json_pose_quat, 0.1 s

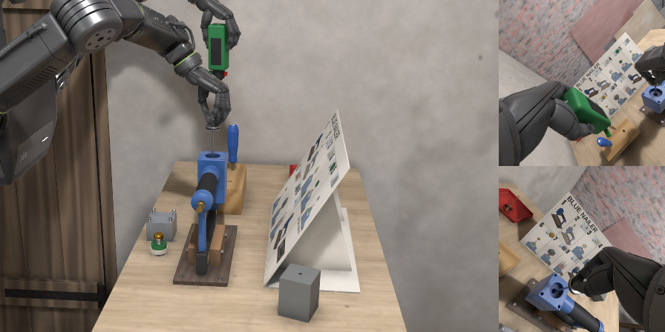R 496 87 1083, 0 -9 -100, 100 2 0, 1, tips 13 31 105, 17 41 105, 3 49 106, -10 39 103, -23 40 92. L 485 268 1217, 0 -5 -100, -99 17 0, 36, tips 12 -17 104, 18 -65 106, 3 -66 105, -10 -59 102, -23 -61 92. Base. Camera 661 -1251 1463, -6 94 -34, 100 7 2
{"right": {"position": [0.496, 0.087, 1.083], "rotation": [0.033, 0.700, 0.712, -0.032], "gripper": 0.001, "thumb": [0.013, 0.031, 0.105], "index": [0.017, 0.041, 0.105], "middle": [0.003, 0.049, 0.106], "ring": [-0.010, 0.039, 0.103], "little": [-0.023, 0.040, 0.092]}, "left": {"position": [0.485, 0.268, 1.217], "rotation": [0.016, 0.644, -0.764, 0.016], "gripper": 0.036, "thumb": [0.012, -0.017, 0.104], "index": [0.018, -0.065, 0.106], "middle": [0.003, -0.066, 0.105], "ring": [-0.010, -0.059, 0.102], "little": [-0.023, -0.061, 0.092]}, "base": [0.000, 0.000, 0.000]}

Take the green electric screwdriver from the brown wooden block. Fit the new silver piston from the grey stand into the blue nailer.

{"right": {"position": [0.497, 0.088, 1.081], "gripper": 0.000, "thumb": [0.012, 0.038, 0.103], "index": [0.017, 0.038, 0.104], "middle": [0.004, 0.043, 0.104]}, "left": {"position": [0.485, 0.267, 1.218], "gripper": 0.021, "thumb": [0.017, -0.055, 0.088], "index": [0.017, -0.041, 0.099], "middle": [0.003, -0.051, 0.101], "ring": [-0.010, -0.057, 0.102]}}
